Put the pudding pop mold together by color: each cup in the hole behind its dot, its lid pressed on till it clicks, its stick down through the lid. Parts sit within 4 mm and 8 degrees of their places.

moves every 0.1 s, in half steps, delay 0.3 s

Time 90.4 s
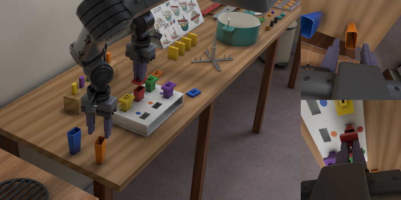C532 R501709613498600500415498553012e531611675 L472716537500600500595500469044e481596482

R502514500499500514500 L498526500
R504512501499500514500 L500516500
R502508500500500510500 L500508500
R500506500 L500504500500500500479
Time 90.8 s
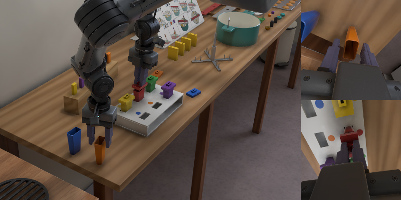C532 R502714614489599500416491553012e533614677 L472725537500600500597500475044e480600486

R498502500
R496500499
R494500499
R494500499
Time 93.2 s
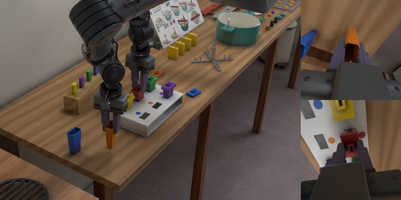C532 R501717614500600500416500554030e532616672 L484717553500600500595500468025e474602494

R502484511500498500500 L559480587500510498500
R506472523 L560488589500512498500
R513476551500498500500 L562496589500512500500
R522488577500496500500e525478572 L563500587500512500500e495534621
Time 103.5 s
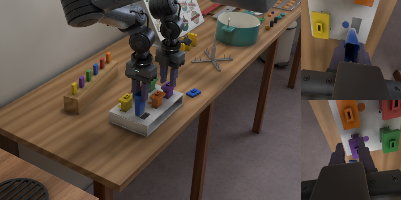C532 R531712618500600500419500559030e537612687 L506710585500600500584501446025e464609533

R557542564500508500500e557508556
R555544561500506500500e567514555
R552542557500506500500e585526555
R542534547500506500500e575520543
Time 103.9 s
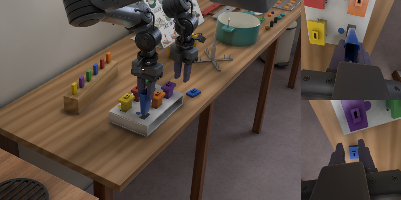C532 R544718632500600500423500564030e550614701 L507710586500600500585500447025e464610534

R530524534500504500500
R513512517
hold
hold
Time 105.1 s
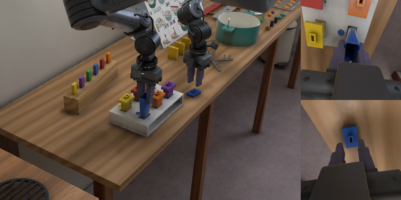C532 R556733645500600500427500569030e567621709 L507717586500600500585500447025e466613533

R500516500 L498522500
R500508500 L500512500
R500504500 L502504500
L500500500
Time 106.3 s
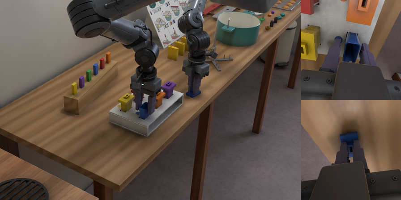C532 R556739645500600500428500569012e569626708 L507724586500600500585500447044e467617533

hold
hold
R495482493 L500482500
R488460486500498500500 L498460502
R473440470500496500500 L488440510e485464505
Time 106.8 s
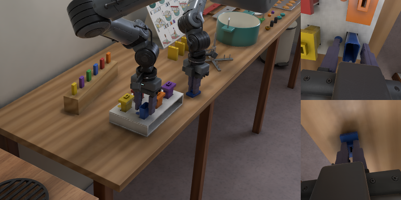C532 R556739645500600500428500569012e569626708 L507724586500600500585500447044e467617533

R462428456500496500500 L477430522500498500500e481456513
R457424449500496500500 L456450540500496500500e486464522
R457424447500494500500 L438482557500494500486
R456428445502494500500e422474451 L430496566500494500500
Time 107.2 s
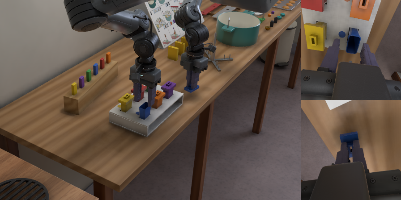C532 R550726639500600499426500567012e563623706 L504711588500600501585500448044e464610534

R450436440502494498500e408456440 L430498566500494500500
R444458432500494498500e406450427 L429498564500494500500
R439480425500494500500e420462418 L428496566500492500500
R436494421500492500500e441482415 L430498566500492500500
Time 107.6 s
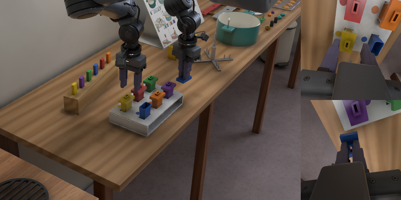C532 R540710626500600500423500564012e546616695 L490709602500600500588500452044e463606542

R436498421500492500500e456496418 L430498566500494502500
R436500421498492500500e467502418 L428498566500494502500
R436500419498492500500e471500417 L430498566502494500500
R436500421500492502500 L431498564502494500500
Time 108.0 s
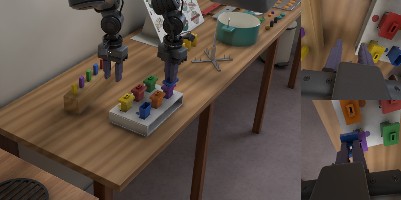C532 R526707609500600500420500560012e531611676 L474708617500600500590500457030e464605553

R437500423500492502500 L433498561500494500500
R450500440500494502500 L448498549500494502500
R465500459500496502500 L463498534
R484500479 L481500517
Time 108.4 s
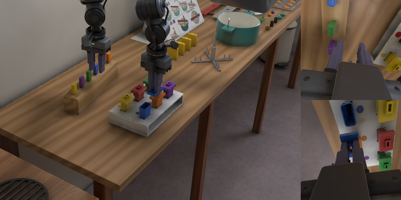C532 R512708591500600500416500555012e526611657 L459708631501600500592499461030e468604567

hold
hold
hold
hold
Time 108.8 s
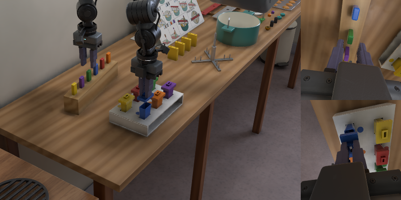C532 R507707585500600500415500553012e525611651 L454708636500600500593500462030e470604573

hold
R502516500499500504500 L500522502500498500500
R502530500500500508500 L499544504500496500500
R506528503500502510500 L504548503
R502516500500502512500 L502536502
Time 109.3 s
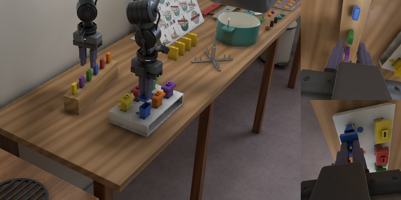C532 R507708585499600500415499553012e525612651 L453708636500600500593500462030e471605574

R502512500501500515500 L500526500
R504512499499498514500 L500518500
R502510500500500508500e508518510 L500510498
R500506502e509520504 L500502500500500500470
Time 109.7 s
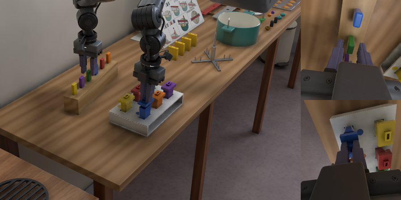C532 R507713586491600500416492554012e526614651 L454717636500600500593500464030e475610577

R496502499e506510503
R494500499
hold
R496500497
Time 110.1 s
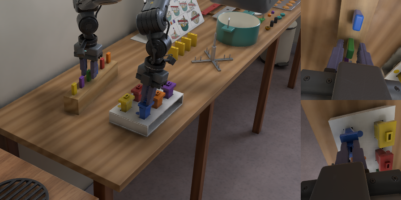C532 R508715586485599500417487554012e528617653 L454719636500600500593500464030e475611577

R496502499498500498500
R496502499499500494500
R498504500500500488500
R498504498499500484500
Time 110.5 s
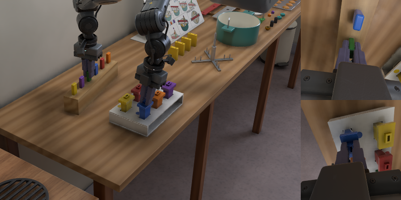C532 R507715585486599500416488554012e528617652 L454719636500600500593500464011e475611577

R500506500499500484500
R504506501500500488500
R504512501499500494500
R502518500
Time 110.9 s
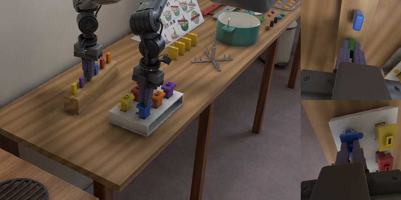C532 R506716585496600500416496554012e528618650 L454719636500600500593500464011e475611577

R500522502500500500500
R502530502
hold
R502530500
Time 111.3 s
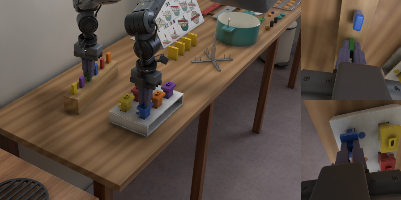C532 R507717586500600500416500554012e528618649 L453719636500600500593500464011e476611577

hold
hold
hold
hold
hold
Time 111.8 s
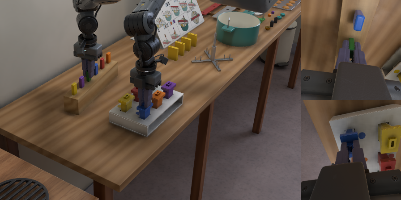C532 R507717585501600500415500553012e528618648 L453719636500600500593500464011e476611577

hold
R502514502 L503500496
R502502502500500502518
R502500500500500500500 L500500498
R500500500
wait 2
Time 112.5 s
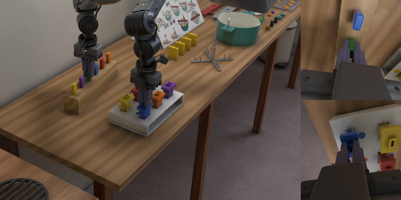C532 R507717586500600500415500553012e528619649 L454719636500600500593500464011e475611577

hold
L500498500
L500482500
L500460500
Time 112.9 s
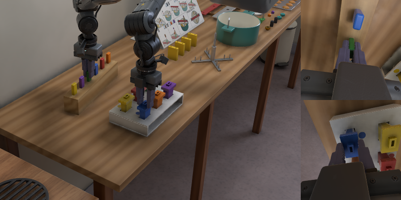C532 R507717585500600500415500553030e528618649 L454719636500600500593500464011e475611577

L498434500e473456481
R502498502 L500414500
R506484511 L500404500
R514472523500498500500 L508410500
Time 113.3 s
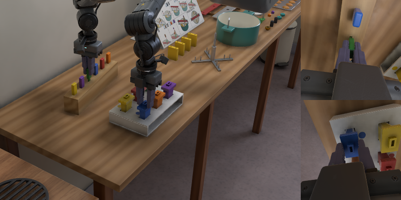C532 R507717585500600500415500553030e528618649 L454713636500600500593500464011e471606574

R531478549500496500500 L539434497500504498500
R550488571500494500500e509490581 L573466493500508498500
R558492582500494500500e516488589 L593490493500508500500e493486493
R555492584500494500500e522490588 L597500492498508500500e499482504
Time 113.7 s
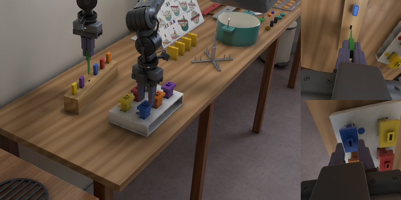C532 R509713589500600500415500552030e528617657 L455693636499600500593501464011e466596568

R555494584500492498500 L597504492498510498500e502496509
R558494582500492498500 L598506490500510498500e504508509
R558494582500494500500 L597504492500508500500e506492520
R555494584500494500500 L597504492500508500500e510488530
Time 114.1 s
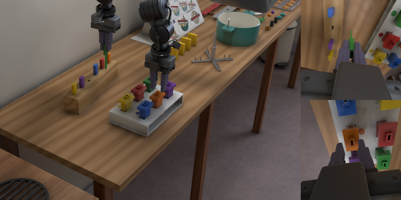C532 R521711608500600500412500548030e533614677 L476690634500600500590500457011e465594567

R555494584500494498500 L597504492498510498500
R556494582500492498500 L591506491498510498500e518504536
R556494582500492500500 L573506493500506500500e516490536
R552494579500494500500 L547506497500504500500e513492527
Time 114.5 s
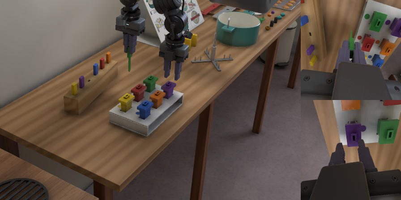C532 R534709626500600500410500543030e543611696 L497691632500600500587500451011e468593573

R541496563500496500500 L525504499
R529496542500496500500
R512498521
R503500507
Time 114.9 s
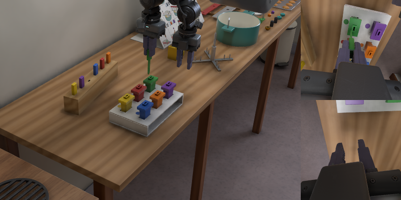C532 R546708644500600500408500539030e558606712 L512692631500600500585500447011e470592579

hold
hold
hold
hold
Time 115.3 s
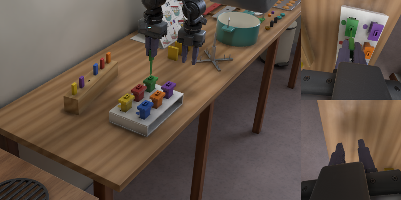C532 R549708648500600500407500538030e561605714 L512692631500600500585500447011e470592579

hold
L498500502
hold
L500500500
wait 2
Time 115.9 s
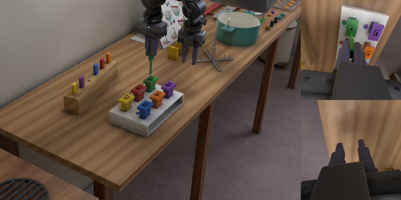C532 R549708648500600500407500538030e561605714 L512692631500600500585500447011e470592579

R484500511 L502504498
R465500526 L503508496500502500500
R443500540 L500508498
R428500549e497474506 L500506498
R419500554e491474502 L500510500
R415500551e488482498 L500514500
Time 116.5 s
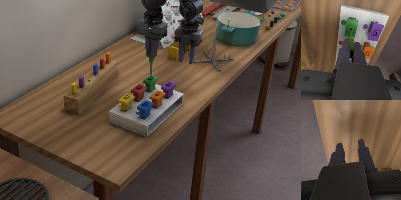C532 R544708652500600500407500537030e562603715 L512693630500600500584500446011e470593579

R413500549e483486493 L500514500
R412500546e476488487 L500512500
R411498542e469488482
R409500538
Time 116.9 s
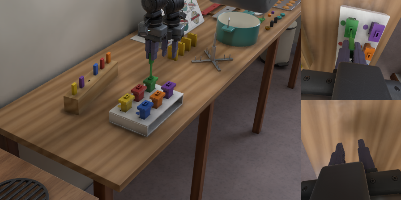C532 R525708663500600500407501538030e559598715 L512696630500600500584500446011e471595579

R407500531
R405500527
R403500518
R402500512
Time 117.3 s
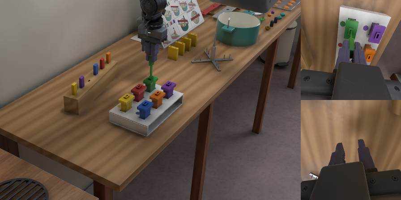C532 R505708673501600500407501538030e551597710 L512697630500600500584500446011e471595579

R404500502
R410500493
R427500488
R449500490 L500502500
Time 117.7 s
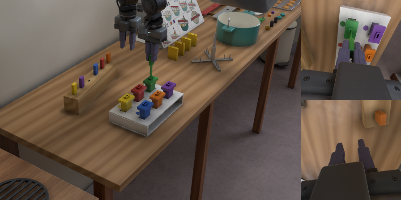C532 R483708676501600499407501537030e539599697 L512697630500600500584500446011e471595579

R474500495
hold
hold
hold
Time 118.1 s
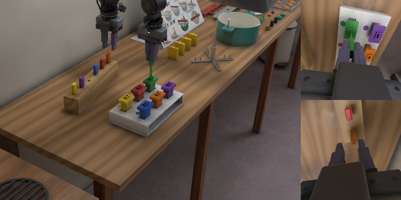C532 R469708674500600499407501537030e531601684 L512697630500600500584500446011e471595579

hold
R501522504502502500500 L500516500
R503542505502504500500 L500534500
R504546501 L502544498
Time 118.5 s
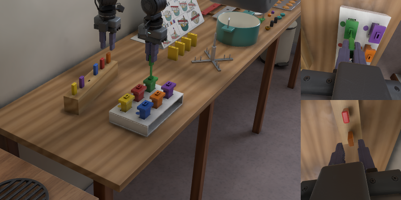C532 R469708674500600500407500538030e532601685 L512697630500600500584500446011e471595579

R500538502 L500546500
R500528502 L500538500
R500518498 L500524500
L498514502
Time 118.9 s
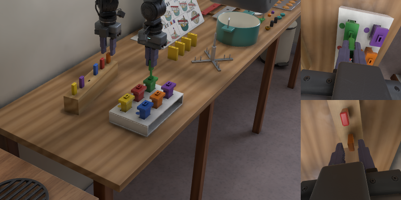C532 R469716675500600500408500539030e531607680 L512705630500600500584500446011e473601579

R500502500 L500508500
hold
L500502498
hold
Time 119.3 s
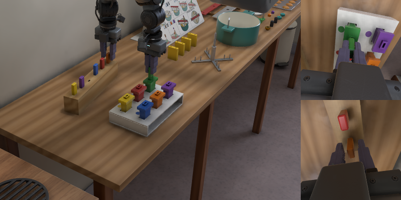C532 R469719674500600501408500539030e531609678 L512710630500600500584500446011e474604579

R500500500500500500470 L500502500500500500519
hold
hold
hold
hold
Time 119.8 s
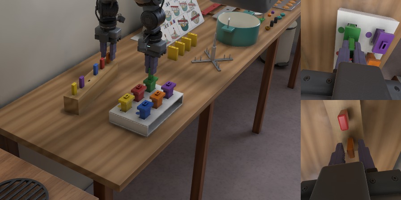C532 R469719675500600501408500539030e531609678 L512710630500600501584500446011e474604579

hold
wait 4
L500488500
L498470500e492474500
L490450498
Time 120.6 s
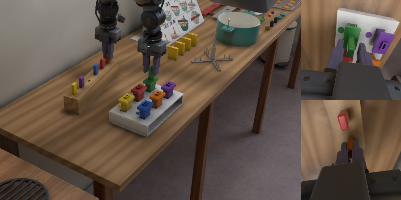C532 R469719675500600501408500539011e531609678 L512711630500600500584500446030e474604579

L476432497500498500500
L452446495500496500500
L422484491498494500500
L409510489498492500500
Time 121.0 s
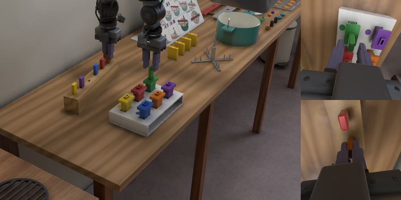C532 R469719675500600501408500539011e531609678 L511702630500600500585500447030e471596578

L403518488500492500500
L403520488500492500500e486494467
L402520490500492500500
L402520490502492502500
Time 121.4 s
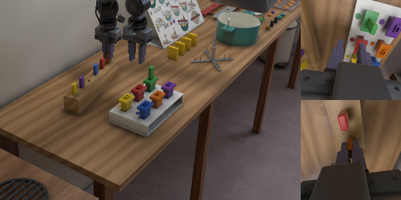C532 R469719675500600501408500539011e531609678 L493699628501600500587499451030e466594569

L405520488500492502500
L404518490500492500500
L404518490500492500500
L417516488500494500500
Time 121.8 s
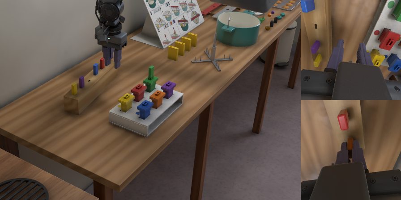C532 R469719674500600501408500539011e531609678 L471703625500600500590500457030e464594564

L440512493502496500500
L464508497502496502500
L484504499500498502500
hold
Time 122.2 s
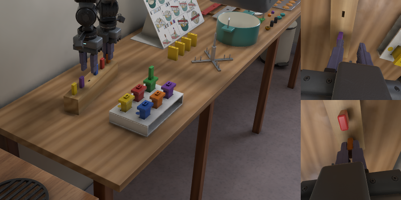C532 R469719675500600501408500539011e531609678 L452707623501600500592499461030e464596563

hold
hold
R500480500 L500520502e506506513
R500454500 L497540504500498500500
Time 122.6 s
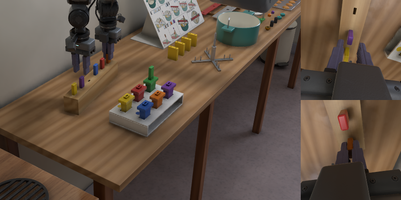C532 R469719674500600501408500539011e531609678 L449708623500600500593500462030e465597564

R500428502e502444543 L499544504
R500410500 L500538500
R503400496 L500528500
R509404487 L500518500
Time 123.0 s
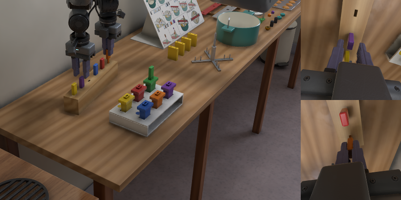C532 R469710674500600501408499539011e532602684 L448715623500600500593500463030e467601567

R528438459498502500500 L500508500
R548476430498504500500 L500502500500500500470
R558498417500506498500e506500509 L502502498
R557502415500506498500e502502500
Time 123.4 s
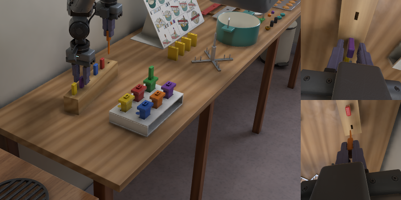C532 R472691670499600500408499540011e535590693 L448719624500600500593500463030e468604568

R557502415498506500500e497510495
R559504416498506500500
R559504414500504500500
R557502415500504500500
